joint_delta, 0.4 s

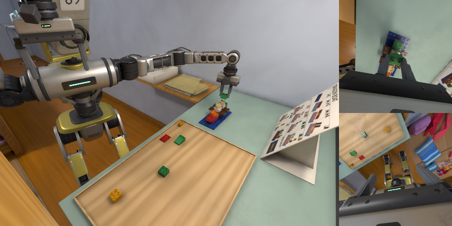R joints 158 20 -106 95 -27 97 -110, 271 -45 409, 0 0 -100, 0 -100 0, 110. L joints 87 96 -80 64 87 -97 -100, 274 684 129, 0 -1 -100, 93 37 -1, 30. Torso joints 306. Base. Camera 793 -50 563, -69 47 -56, 56 83 1

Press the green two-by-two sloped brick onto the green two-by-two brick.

L492479505421489512376470 B500500500
